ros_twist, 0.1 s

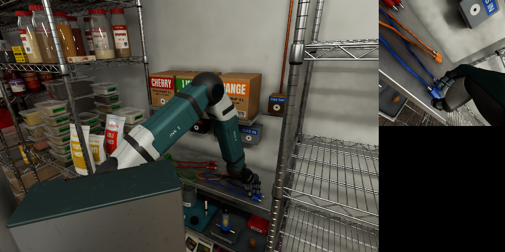R 256 -528 865, -14 -17 -98, 56 -82 7, 29, tips 15 25 124, 24 69 125, 7 69 125. Base. Camera -401 -64 1513, 90 -24 -37, -28 -96 -4

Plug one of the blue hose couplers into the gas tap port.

twist: {linear: {x: 0.000, y: 0.000, z: 0.000}, angular: {x: 0.00, y: 0.00, z: 0.00}}
gripper: {position: 0.020}
thumb: {thumb_x: 0.010, thumb_y: 0.076, thumb_z: -0.019}
index: {index_x: 0.000, index_y: -0.028, index_z: -0.012}
middle: {middle_x: 0.003, middle_y: -0.031, middle_z: -0.011}
cmd_vel: {linear: {x: 0.000, y: 0.000}, angular: {z: 0.00}}
